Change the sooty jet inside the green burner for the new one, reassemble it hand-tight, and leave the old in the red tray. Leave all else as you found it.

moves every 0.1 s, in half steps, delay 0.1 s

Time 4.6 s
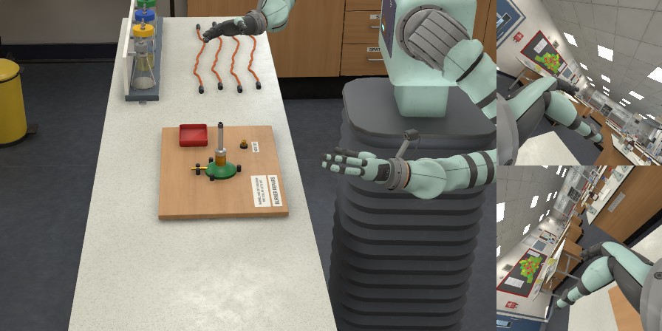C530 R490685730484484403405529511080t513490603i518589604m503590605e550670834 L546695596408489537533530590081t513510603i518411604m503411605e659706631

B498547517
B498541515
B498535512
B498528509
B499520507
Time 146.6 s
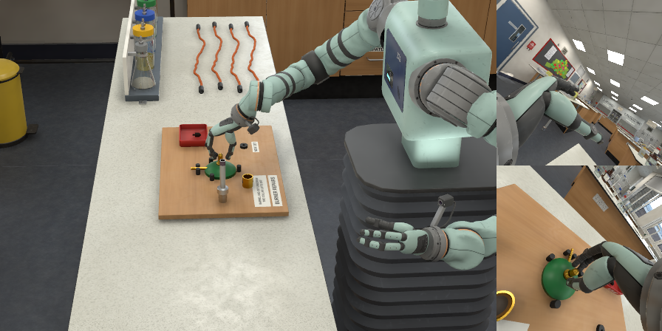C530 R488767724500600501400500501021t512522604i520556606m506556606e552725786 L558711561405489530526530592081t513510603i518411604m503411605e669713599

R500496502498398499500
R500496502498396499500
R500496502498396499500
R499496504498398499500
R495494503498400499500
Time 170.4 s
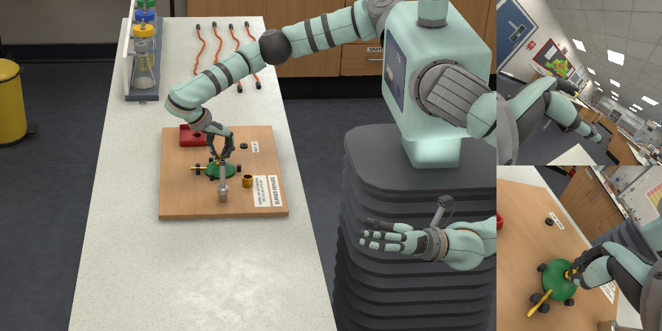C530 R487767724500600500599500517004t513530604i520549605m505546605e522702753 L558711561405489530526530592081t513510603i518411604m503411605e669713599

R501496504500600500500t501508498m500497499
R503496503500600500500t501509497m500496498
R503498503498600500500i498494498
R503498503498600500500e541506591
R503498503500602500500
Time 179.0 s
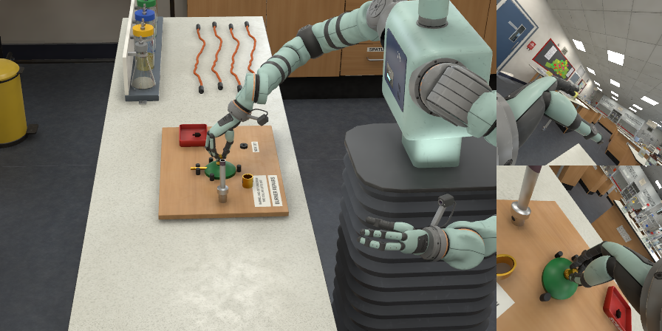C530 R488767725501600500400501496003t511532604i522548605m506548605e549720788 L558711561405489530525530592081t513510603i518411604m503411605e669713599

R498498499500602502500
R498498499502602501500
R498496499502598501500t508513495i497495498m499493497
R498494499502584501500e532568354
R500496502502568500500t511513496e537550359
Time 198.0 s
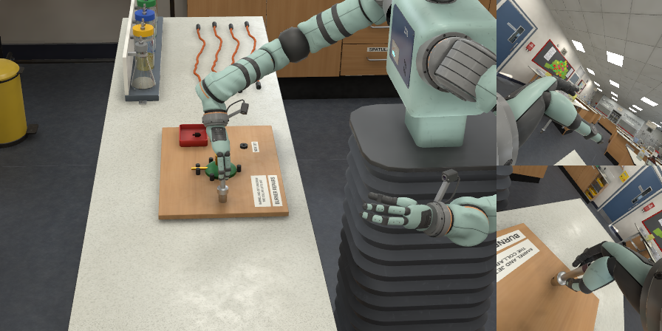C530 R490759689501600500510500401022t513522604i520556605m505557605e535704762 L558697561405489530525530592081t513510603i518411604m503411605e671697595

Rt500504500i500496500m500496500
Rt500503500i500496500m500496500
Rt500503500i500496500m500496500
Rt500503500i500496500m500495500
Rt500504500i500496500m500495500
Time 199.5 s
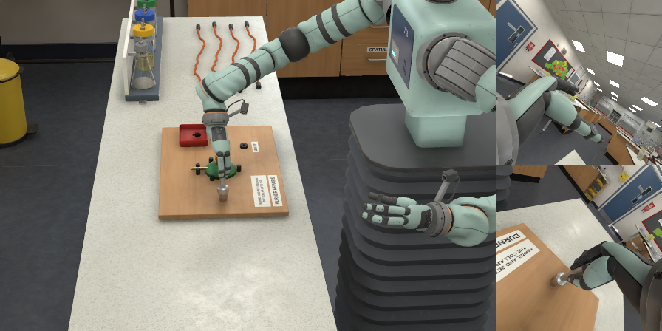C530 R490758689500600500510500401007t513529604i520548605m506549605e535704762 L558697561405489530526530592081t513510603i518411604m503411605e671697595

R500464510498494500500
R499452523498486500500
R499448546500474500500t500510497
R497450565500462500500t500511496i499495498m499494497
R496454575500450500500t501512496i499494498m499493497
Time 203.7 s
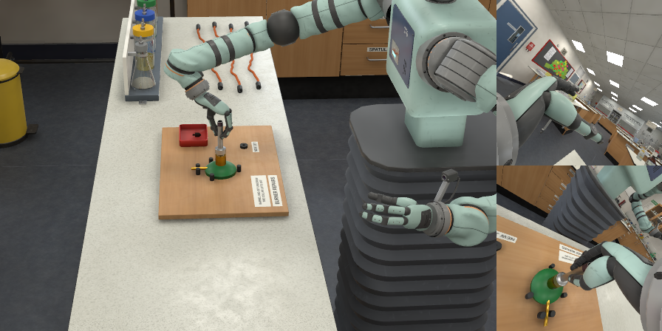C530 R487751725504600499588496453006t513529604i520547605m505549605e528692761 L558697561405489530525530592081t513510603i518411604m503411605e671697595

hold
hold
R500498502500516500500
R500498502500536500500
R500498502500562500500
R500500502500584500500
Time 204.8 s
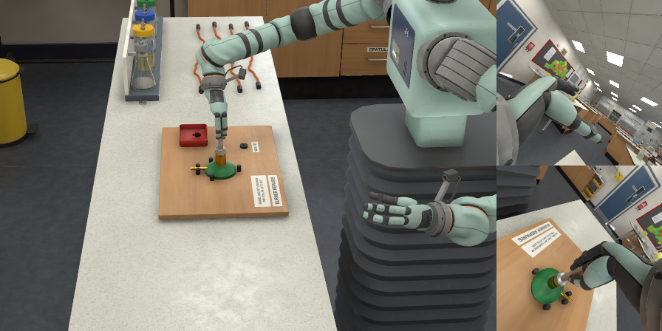C530 R488751725501600498497498400006t512530604i520547605m505549605e544699786 L558697561405489530526530592081t513510603i518411604m503411605e671697595

R500500502500598502500
R502500501498598500500e537512524
R502500501498598500500
R500500500500598500500
R498500500500600500500
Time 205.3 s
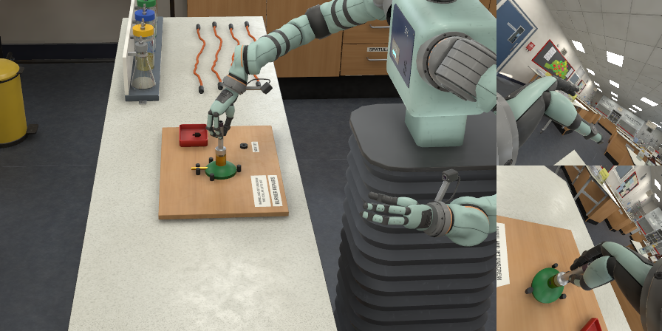C530 R488751725500600499418499443006t512530604i520547605m505549605e554701795 L558697561405489530525530592081t513510603i518411604m503411605e671697595

R499500502500600500500
R499500502502600500500
R498500500502600500500
R498498500502598500500
R500498502502598500500
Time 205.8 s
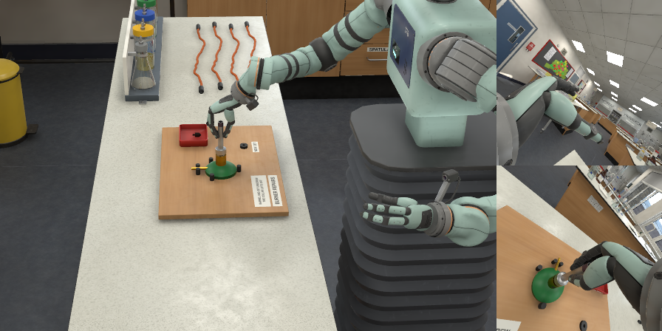C530 R488751724500600499406500533006t512529604i520547605m505549605e556718778 L558697561405489530525530592081t513510603i518411604m503411605e671697595

R500498502502592500500
R502500501504572499500
R502500501504548499500t502508498i499496499m500495498
R502498501502524500500t501503499i500499499m500498499
Rt500499500i500501500m500501500
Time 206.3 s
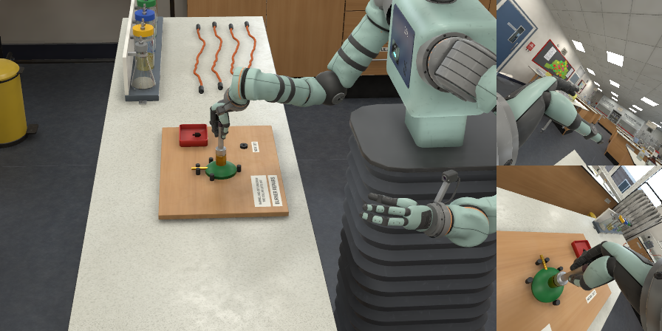C530 R488751724500600500445500584006t512529604i520547605m505549605e559729748 L558697560405489530525530592081t513510603i518411604m503411605e671697595

R500500502500502500500t500499500i500501500m500501500
Rt500498500i500502500m500502500
R502498501t500498500i500502500m500502500
Rt500497500i500503500m500503500
R500498502t500499500
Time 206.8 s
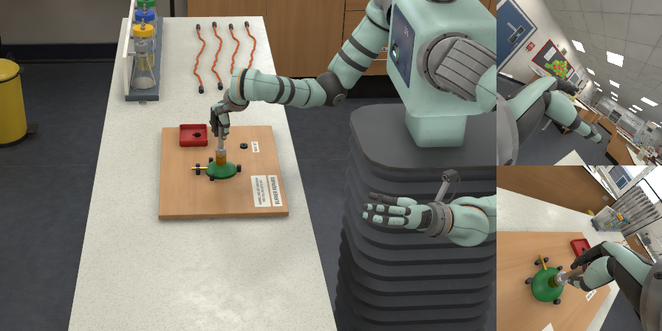C530 R488751724500600500447500585014t512525604i520551605m505553605e559729746 L558697560405489530525530592081t513510603i518411604m503411605e671697595

Ri499502500m500501500
Ri499500500
Ri500502500m500501500
Rt501499500
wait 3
R499498502500472500500t500497501i500503500m500503500
R499498502500442500500e489486596
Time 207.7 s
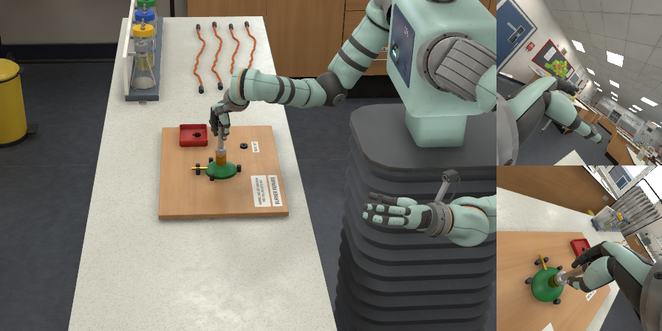C530 R488751724500600500440500580017t513524604i520554605m505555605e559728750 L558697560405489530525530592081t513510603i518411604m503411605e671697595

R501498504500418500500t500497500i500503500
R501498506500400498500
R501498506498392499500
R503498503498392499500
R502496501498390499500
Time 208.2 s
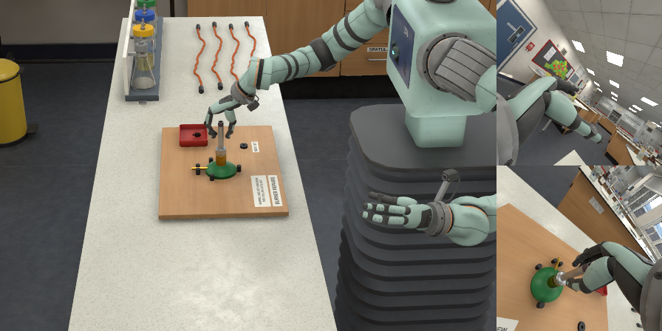C530 R488751725500600501400500501023t513522604i520557605m505557606e556714784 L558697561405489530526530592081t513510603i518411604m503411605e671698595

R500496502498390499500
R499498502498390499500
R499498504498392499500
R497496505498394499500
R495494503498394500500
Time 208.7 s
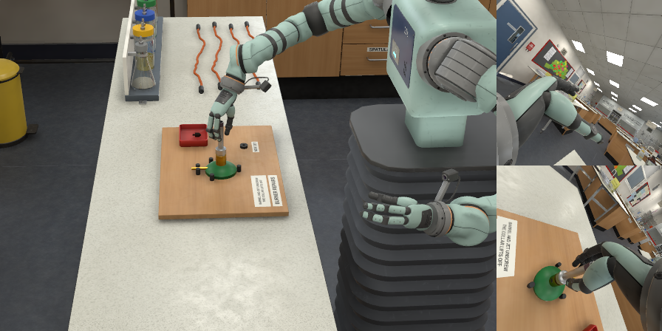C530 R488752725501600502440502420023t513521604i520557605m505557606e552699795 L558697561405489530525530592081t513510603i518411604m503411605e671698595

R496494501498392500500
R498494499498392499500
R498496499498392499500
R500496498500392498500
R500496498502392500500
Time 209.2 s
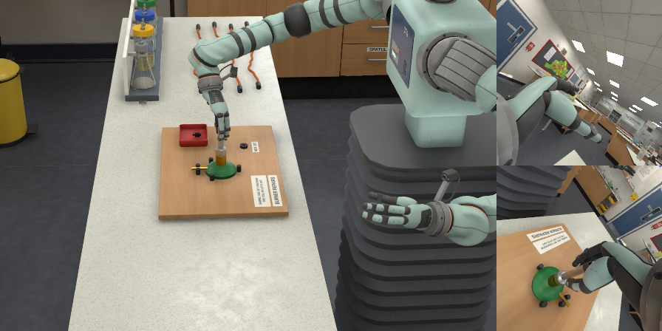C530 R487751725500600499548499412023t513521604i520557605m505557606e536694778 L558697561405489530525530592081t513510603i518411604m503411605e671698595

R500496498502392500500
R500496500502392500500
R500496500502392501500
R500496500502392501500
R500496502502396501500t500502500i500497500m500497500
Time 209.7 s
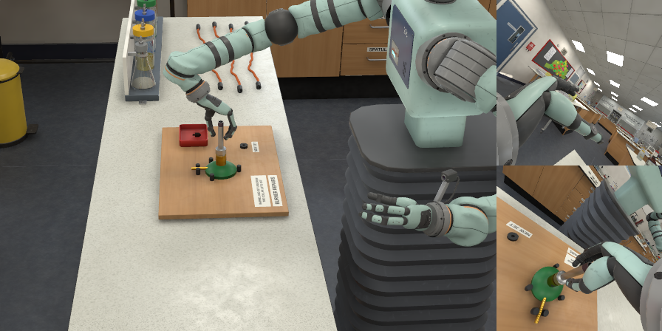C530 R487751725500600499600500496023t513521604i520557605m505557606e525690754 L558697561405489530525530592081t513510603i518411604m503411605e671698595

R500496502502410501500t500505500i500495500m500494500
R502498501502430501500
R503498503502462501500t500504500i500495500m500494500
Rt500504500i500495500m500494500
Ri500495500m500494499
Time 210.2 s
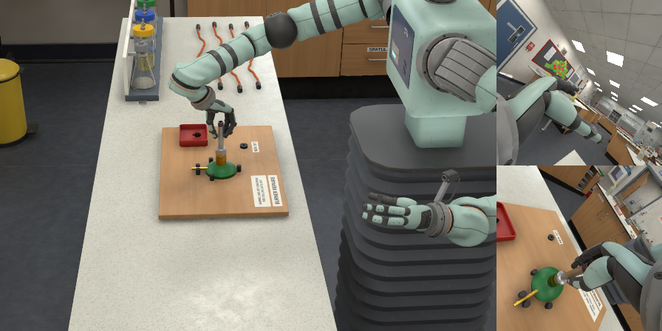C530 R487751725500600500588500547011t513527604i520551605m506550606e525690751 L558697561405489530525530592081t513510603i518411604m503411605e671698595

Rt500504500i500495500m500500499
Rt500501500i499499500m500497499
R499498502500504500500t500505498i499498499m500495498
R500498502500528500500t501508497i499496498m499492497
R500498502500556500500t501509497i499495498
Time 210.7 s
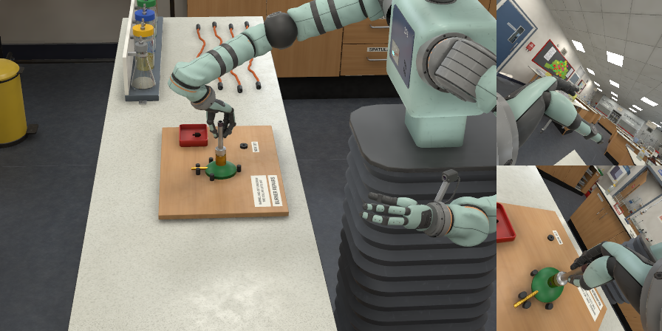C530 R487751725500600500592500538007t512528604i520548605m506549606e525690751 L558697560405489530525530592081t513510603i518411604m503411605e671698595

R499498504500580500500m499494497
R501498504500598500500
R501498504500606500500t503510497m500494497
R501498504498608500500t503511496i499495498m500493497e523508585
R501498506498608500500t503512496
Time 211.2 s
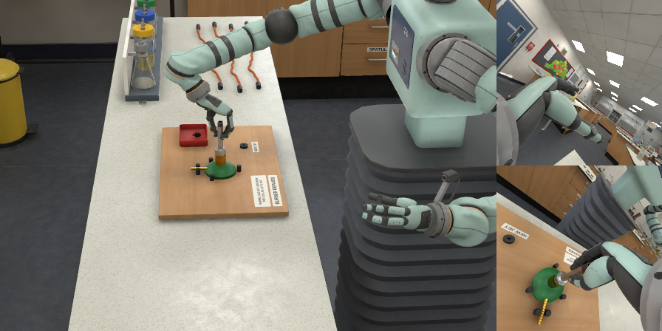C530 R487751725500600501592500460006t512529604i520548605m505548605e527690759 L558697560405489530526530592081t513510603i518411604m503411605e671698595

R501498506498608500500
R503498503500608500500
R503498503500608500500
R503498503499608502500
R503498505499608502500
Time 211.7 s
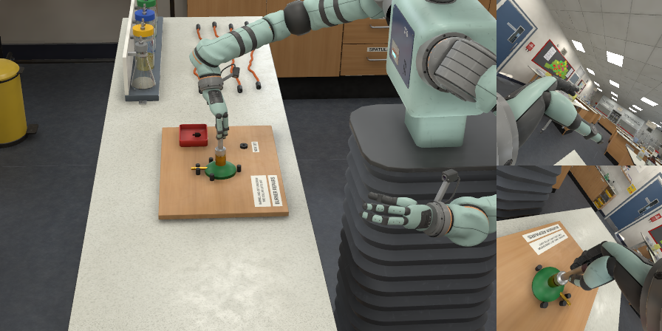C530 R487751725500600501502501400006t512530604i520548605m505548606e542694788 L558697561405489530526530592081t513510603i518411604m503411605e671697595

R503500503500608500500
R504500501500608500500
R504500499498606500500
R504500499499606502500e527548493
R502498500500608502500
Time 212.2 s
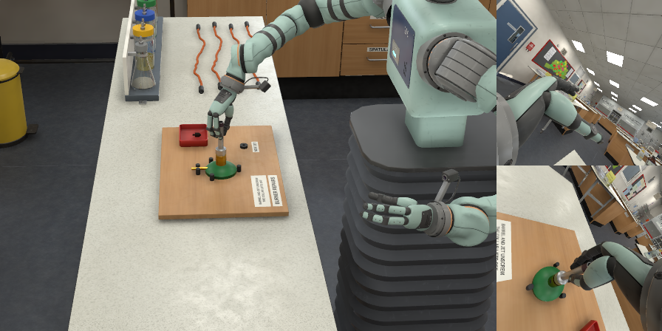C530 R488751725502600501421502438005t512530604i521548605m505548606e550693796 L558697561405489530526530592081t513510603i518411604m503411605e671698595

R500498500500610502500
R500498500501610504500
R500498500501610504500
R498498500500608502500t503510497i498493498
R498496499502604500500
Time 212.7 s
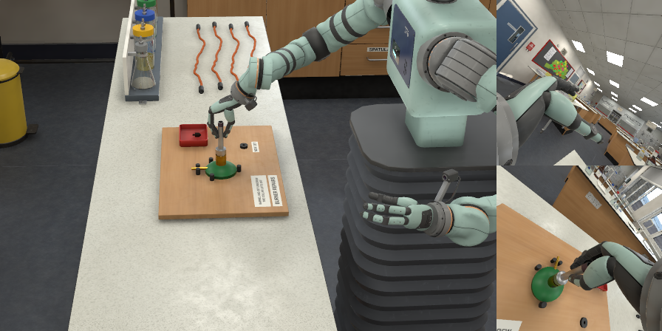C530 R488751725500600499407501537005t513530604i521548605m505548605e552712781 L558697561405489530525530592081t513510603i518411604m503411605e671697595

R500496498502590500500
R500496500502570501500t502509497i499495498m500495498e524548379
R502498501504540501500t501503499i500499499m500498499
Rt500499500i500501500m500501500
Rt500499500i500502500m500502500
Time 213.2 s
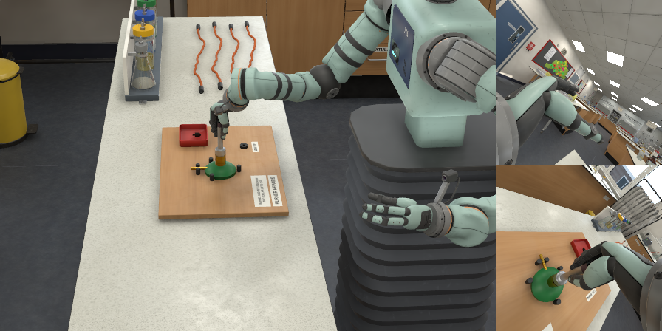C530 R488751724500600500447500585007t513529604i521548605m505548606e555726752 L558697560405489530525530592081t513510603i518411604m503411605e671697595

Rt500498500i500502500m500502500
Rt500498500i500502500m500503500
Rt500497500i500503500m500503500
hold
Rt500499500i500502500m500503500
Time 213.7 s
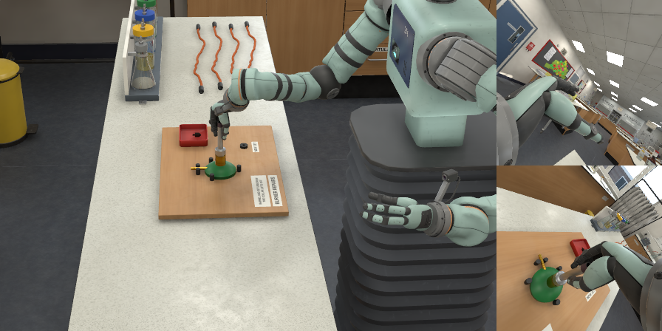C530 R488751725500600500447500585015t512524604i521553605m505552606e555726752 L558697561405489530525530592081t513510603i518411604m503411605e671697595

hold
Ri499501500
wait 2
R500498502498472500500t500497500i500503500m500503499
R500498502498442500500
R501498504500418500500i500503500m500503500
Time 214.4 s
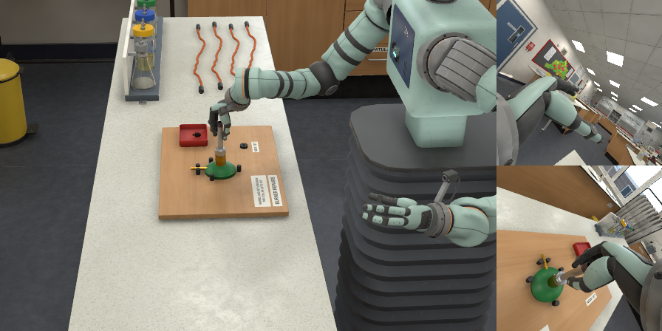C530 R488751724500600500430500572020t512523604i520556605m505556605e554723762 L558697560405489530526530592081t513510603i518411604m503411605e671697595

R501498504500400498500
R501498504500394498500
R501498504498390499500
R500498502498390499500
R500496502498390499500
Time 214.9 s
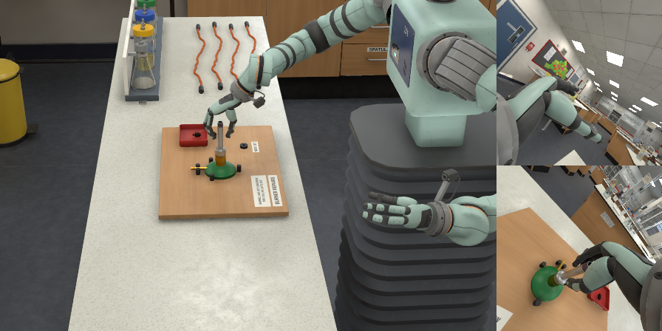C530 R488752725500600501402500480023t512522604i520557605m505557605e553704791 L558697561405489530526530592081t513510603i518411604m503411605e671697595

R500496502498390499500
R499496504498392499500
R495496505498394499500
R493496504498394500500
R496494499498392500500
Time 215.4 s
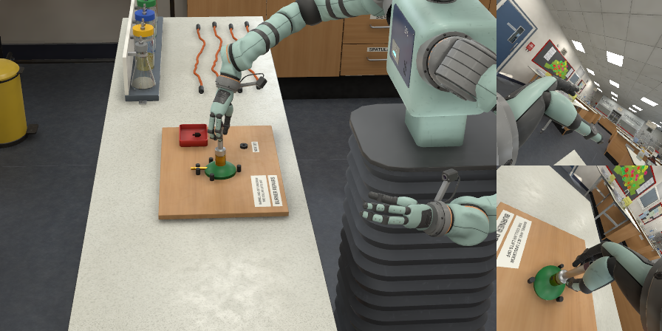C530 R488752725500600501467501406023t512522604i520557605m505557605e546691794 L558697561405489530525530592081t513510603i518411604m503411605e671697595

R499494496498392499500
R499494496498392499500
R498496499500392500500
R500496500500392500500
R500496500502392500500
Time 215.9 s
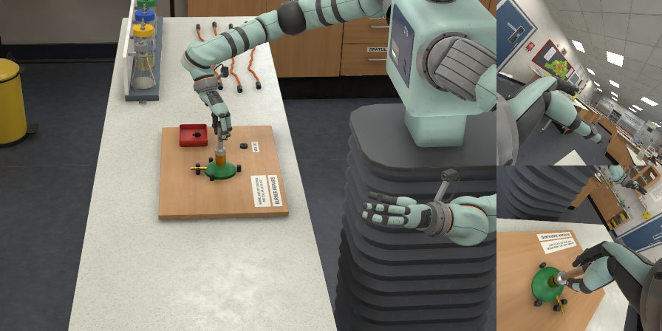C530 R487751725500600499565499424023t512522604i520557605m505557605e532691773 L558697561405489530525530592081t513510603i518411604m503411605e671697595

R500496498502392500500
R500496500502392501500
R500496500502392501500
R502496500504394501500t500502500i500497500m500497500
R502496501504410501500t500505500i500495500m500495500
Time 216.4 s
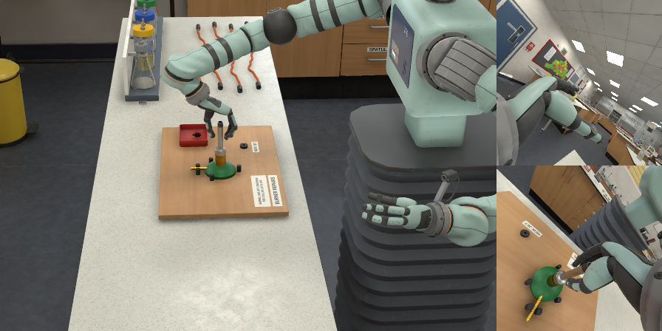C530 R487751724500600499599500516022t512522604i520557605m505557605e525688751 L558697560405489530525530592081t513510603i518411604m503411605e671697595

R500498502502432501500m500495500e497494486
R500498502502462501500i500495500m500495500
R501498504t500503500i500495500m500495500
R501498504500498500500t500503500i500495500m500495500
Rt500503501i500500499m500494500
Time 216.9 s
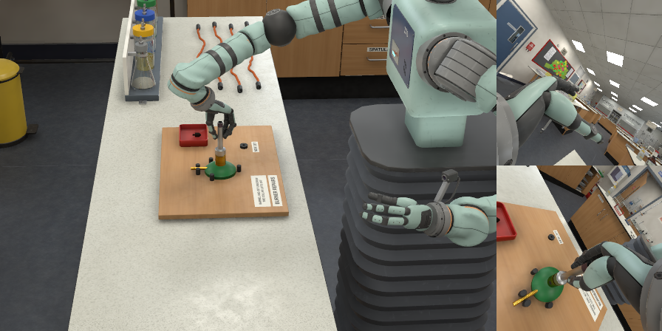C530 R487751724500600500588500547010t513528604i520550606m505549606e524688749 L558697561405489530526530592081t513510603i518411604m503411605e671697595

Rt500504500m500500499
R500498502500506500500t500503499i500497499m500498498
R499498502500528500500t501507497i499493499m500496497
R500498502500556500500t501508497m500494498
R501496504500582502500t501508497
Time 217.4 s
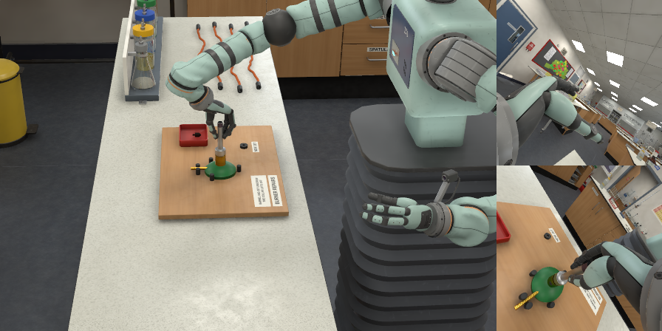C530 R487751724500600500596500527007t512529604i520549605m506549605e524687750 L558697560405489530526530592081t513510603i518411604m503411605e671697595

R501498504500598502500
R501498504498604500500t503509497m499494497
R501496504498608500500t503510497i499495498m499493497
R501498504498608500500t503512496i499494498
R501498504498608500500
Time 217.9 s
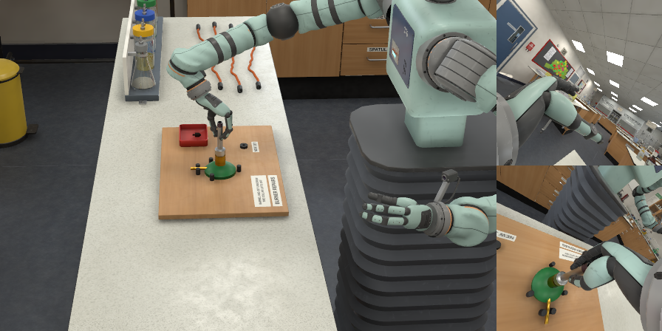C530 R487751724500600501581501442006t511529604i520548605m505548605e527689764 L558697561405489530526530592081t513510603i518411604m503411605e671697595

R503498503498608500500t504512496e551506599
R503498503500608500500i498493498
R503498503500608500500
R503498503499608502500
R503498503499604502500
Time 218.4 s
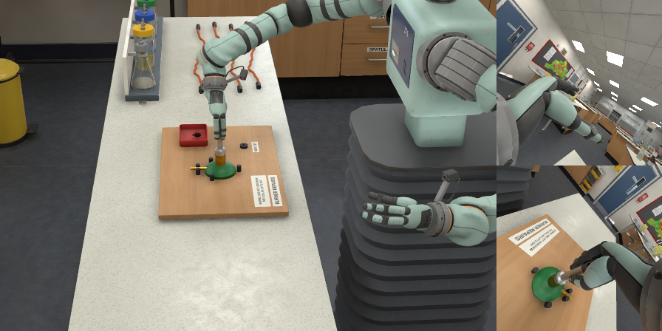C530 R487751725501600502491502400005t512530604i520548606m505548605e540690788 L558697561405489530526530592081t513510603i518411604m503411605e671697595

R504498501498598500500
R506500499500598500500e527516518
R503500497500600502500
R501498498499604502500
R501498498499608502500
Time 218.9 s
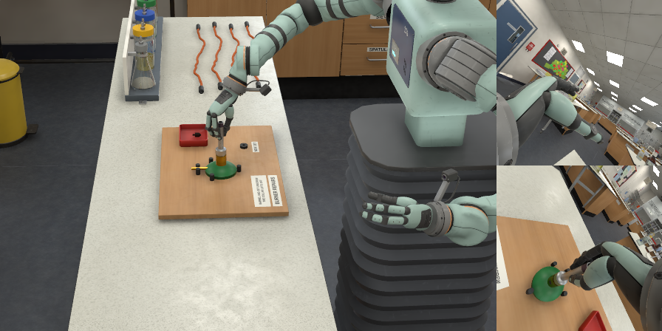C530 R488751725501600500413501451005t511529604i520548606m505547605e548691796 L558697561405489530526530592081t513510603i518411604m503411605e670697595

R501498498500608502500
R500498498502608501500
R499498496502608501500
R499496496502608501500
R500496498502596501500t505512496i498493497m500495498
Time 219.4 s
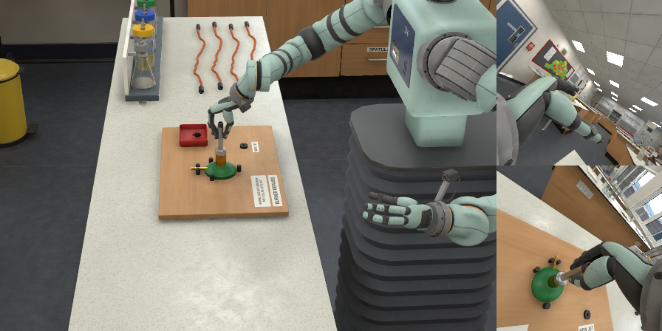C530 R487751724500600498419501559005t511529604i520548606m505547605e548714773 L558697561405489530525530592081t513510603i518411604m503411605e671697595

R500496498504576501500t505511496e521562386
R500498500504546499500t502505499i499497499m500498499
R502498501502518500500t499500500i500500501m500501500
Rt500499500i500501500
Rt500498500i500502500m500502500
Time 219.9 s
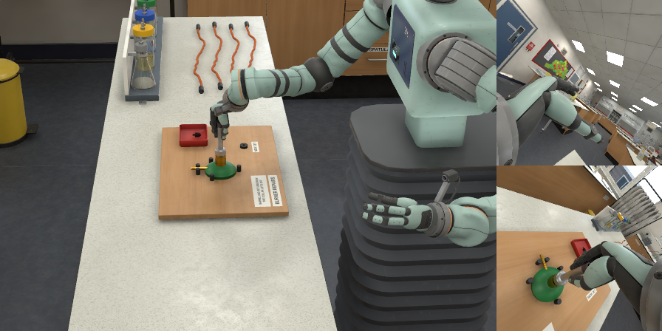C530 R488751724500600500447501585008t511528604i520549606m505549606e551723756 L558697561405489530525530592081t513510603i518411604m503411605e671697595

Rt500498499i500502499m500502499
Rt500496500i500504500m500504500
Rt500497500i500503500
Rt501499500i500503500m500503500
Rm500502500
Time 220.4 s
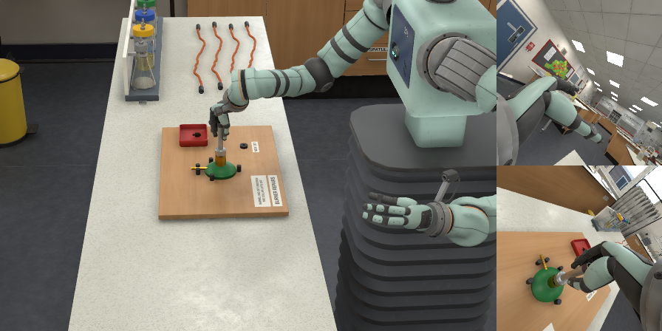C530 R488751724500600500447500585016t511525604i520554606m505553605e551723756 L558697561405489530525530592081t513510603i518411604m503411605e671697595

Rt501500501
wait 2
R500498502500474500500i500501500m500501500e501496531
R500498502500442500500t501497500i500503500m500503500
R501498504500418500500
R501498504498400500500
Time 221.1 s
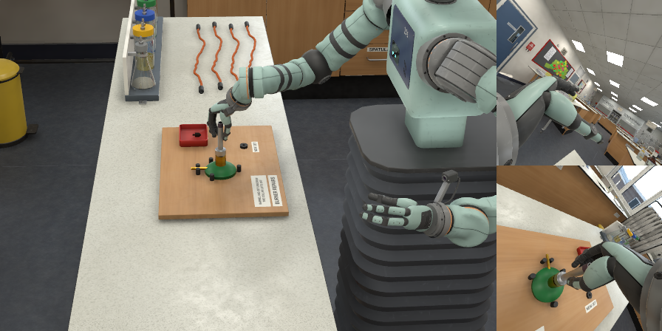C530 R488751724500600501419499558021t512523605i520556606m505556605e550717771 L558697560405489530526530592081t513510603i518411604m503411605e671698595

R501498504498392499500m500501500
R501498504500392498500
R500496502498392499500
R500496500498392499500
R500496502498392499500
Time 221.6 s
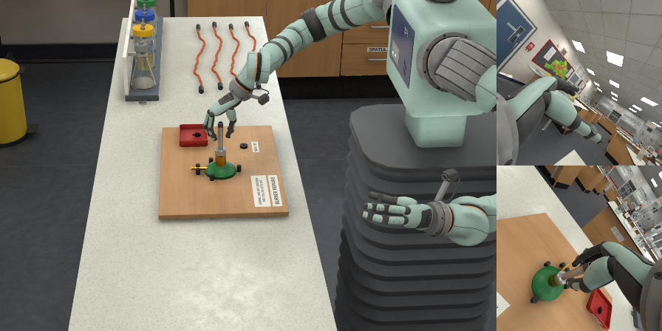C530 R488752724500600501408501460022t513522605i520557606m505557605e550698794 L558697561405489530526530592081t513510603i518411604m503411605e671698595

R499496504498394499500
R495496505498398499500
R495496503498400499500
R496494499498398499500
R497494497498394499500
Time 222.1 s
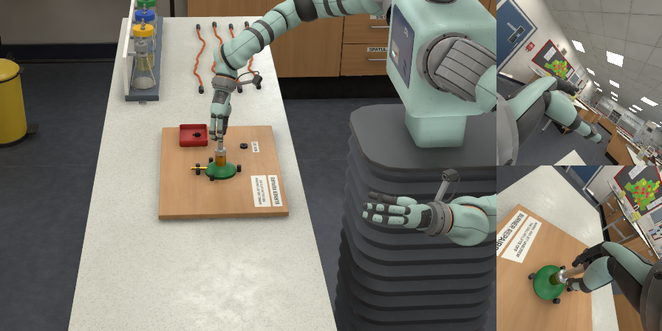C530 R487752725500600501483501401022t513522605i520557606m505557605e543689792 L558697561405489530525530592081t513510603i518411604m503411605e671698595

R500496498498392499500
R500496498498390500500
R500496498500390500500
R500496498502392500500
R500496498502392500500
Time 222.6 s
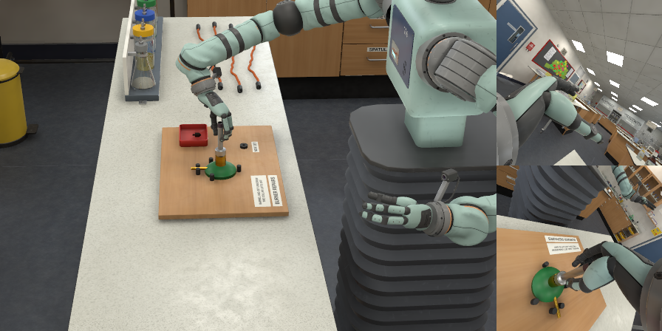C530 R487752724500600499577499436022t513522605i520557606m505557605e529690769 L558697561405489530525530592081t513510603i518411604m503411605e671698595

R500496500502392501500
R500496500502392501500
R500496502504394501500t500503500i500497500m500498500e486486435
R500496502504406501500t500506500i500494500m500495500
R500496502502426501500i500494500
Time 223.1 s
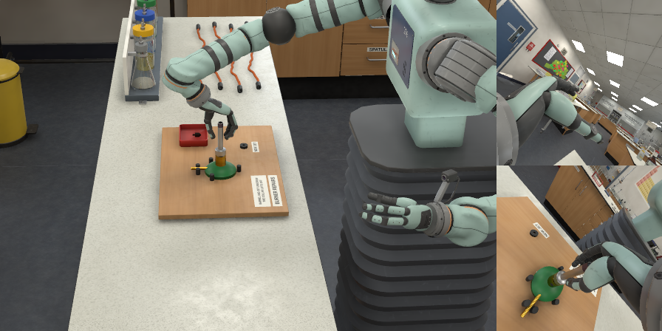C530 R487751724501600499596499529018t513524605i520554606m505555605e524687750 L558697560405489530525530592081t513510603i518411604m503411605e671698595

R502498501502456501500t500505500i500493500m500495500
Rt500505500i499493500m500495500
R501498504500498500500t500505500m500495500
Rt500501500i499499499m500495500
Rt500505498i499495498m500498499
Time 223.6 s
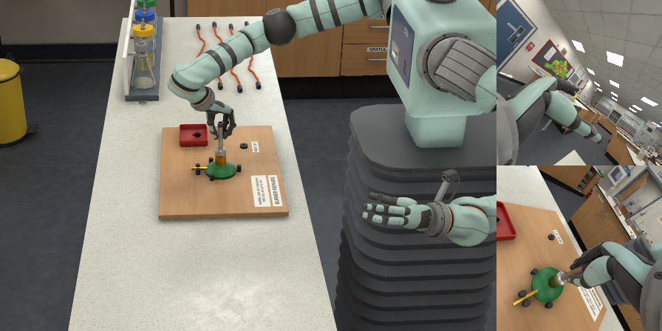C530 R487751724501600500588500547008t513528605i520549606m505549606e524687749 L558697561405489530525530592081t513510603i518411604m503411605e671698595

R500498502500502502500t501511496i499493497m500496497
R500498502500522502500
R500496502500550500500
R500496502500576500500
R500498502500596500500
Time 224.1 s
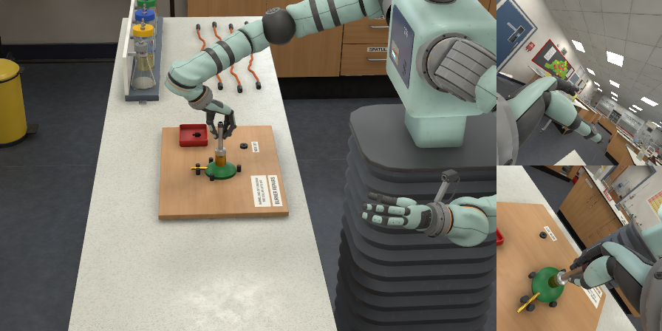C530 R487751724500600501599500513006t511530604i521547605m505550605e524687751 L558697561405489530526530592081t513510603i518411604m503411605e671698595

R501498504498606500500t503509497m500495498
R503498503498606500500t504511497i498493498m500494498
R503498503498606500500t504512496m499493497e530504596
R500498502498608500500t504513496m499493497
R500498502500608500500t504513495i498492497
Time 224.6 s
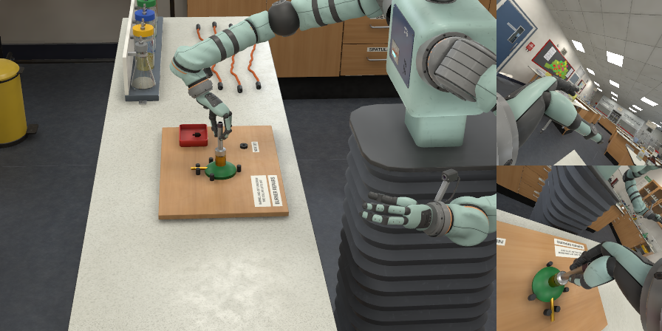C530 R487752724500600501562500422005t512530604i521547606m505549605e531688774 L558697561405489530525530592081t513510603i518411604m503411605e671697595

R502498501500606500500
R502498501499606502500
R502498501499606502500
R502498501499602502500
R504498501499596502500
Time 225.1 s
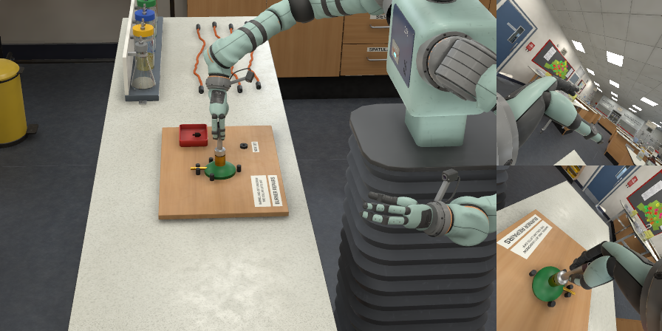C530 R487752725500600501466501406005t512531604i521547606m505549605e543686794 L558697561405489530525530592081t513510603i518411604m503411605e671697595

R506498499500594500500e528516520
R503498497500596500500e536564503
R500498498500602502500
R500498500501606504500
R498496500501608504500
